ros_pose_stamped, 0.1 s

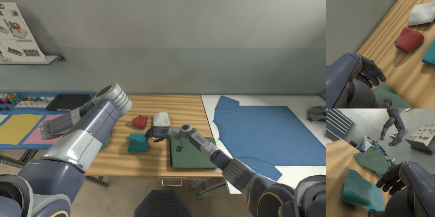R 452 78 189, 3 59 -81, 6 81 59, 42, tips 15 19 124, 21 76 126, 4 75 125, -12 76 122, -28 78 109. L 461 368 294, 8 -3 -100, -90 42 -9, 30, tips 14 -25 124, 21 -69 125, 4 -69 125, -13 -70 122, -28 -72 109. Base. Head 0 49. Camera 113 1 886, 66 0 -75, 0 -100 0
right_pose: {position: {x: 0.4517, y: 0.0785, z: 0.1891}, orientation: {x: 0.033, y: 0.950, z: 0.309, w: 0.005}}
right_gripper: {position: 0.0419}
right_thumb: {thumb_x: 0.0153, thumb_y: 0.0185, thumb_z: 0.1242}
right_index: {index_x: 0.0209, index_y: 0.0755, index_z: 0.1255}
right_middle: {middle_x: 0.0044, middle_y: 0.0753, middle_z: 0.1250}
right_ring: {ring_x: -0.0122, ring_y: 0.0756, ring_z: 0.1220}
right_little: {little_x: -0.0280, little_y: 0.0780, little_z: 0.1088}
left_pose: {position: {x: 0.4608, y: 0.3676, z: 0.2943}, orientation: {x: -0.538, y: 0.842, z: -0.035, w: 0.025}}
left_gripper: {position: 0.0295}
left_thumb: {thumb_x: 0.0145, thumb_y: -0.0245, thumb_z: 0.1239}
left_index: {index_x: 0.0211, index_y: -0.0692, index_z: 0.1253}
left_middle: {middle_x: 0.0036, middle_y: -0.0689, middle_z: 0.1249}
left_ring: {ring_x: -0.0127, ring_y: -0.0700, ring_z: 0.1217}
left_little: {little_x: -0.0279, little_y: -0.0720, little_z: 0.1094}
base: {forward: 0.0000, left: 0.0000, turn_left: 0.000}
head: {pan: 0.002, tilt: 0.852}

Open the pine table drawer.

right_pose: {position: {x: 0.4454, y: 0.0693, z: 0.1996}, orientation: {x: 0.091, y: 0.955, z: 0.281, w: 0.015}}
right_gripper: {position: 0.0420}
right_thumb: {thumb_x: 0.0153, thumb_y: 0.0184, thumb_z: 0.1242}
right_index: {index_x: 0.0209, index_y: 0.0755, index_z: 0.1256}
right_middle: {middle_x: 0.0044, middle_y: 0.0752, middle_z: 0.1250}
right_ring: {ring_x: -0.0122, ring_y: 0.0758, ring_z: 0.1220}
left_pose: {position: {x: 0.4606, y: 0.3674, z: 0.2945}, orientation: {x: -0.538, y: 0.842, z: -0.035, w: 0.026}}
left_gripper: {position: 0.0298}
left_thumb: {thumb_x: 0.0146, thumb_y: -0.0243, thumb_z: 0.1239}
left_index: {index_x: 0.0211, index_y: -0.0693, index_z: 0.1253}
left_middle: {middle_x: 0.0037, middle_y: -0.0690, middle_z: 0.1248}
left_ring: {ring_x: -0.0126, ring_y: -0.0701, ring_z: 0.1217}
left_little: {little_x: -0.0279, little_y: -0.0722, little_z: 0.1094}
base: {forward: 0.0000, left: 0.0001, turn_left: 0.000}
head: {pan: 0.001, tilt: 0.852}
